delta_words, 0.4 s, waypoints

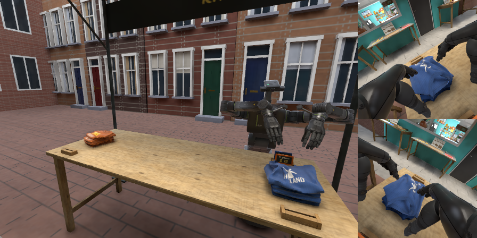R 578 329 902, 24 96 -12, -30 -5 -95, 96, tips 15 -10 124, 21 102 126, 4 104 125, -13 105 122, -28 103 103. L 691 328 848, -25 96 10, 52 5 85, 96, tips 15 11 123, 21 -102 125, 4 -104 125, -13 -104 122, -28 -103 103. Base. Camera 545, 0 22 98, 100 0 0

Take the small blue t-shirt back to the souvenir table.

R left 7 down 24 away 5 tipnear 6 cw 1 tipleft 5 close 12t500508500i500494499m500492500r500492500l500494503 L right 11 down 21 near 4 tipnear 8 ccw 1 tipleft 1 close 11t500492501i500506500m500508500r500506500l500505502 B500500500
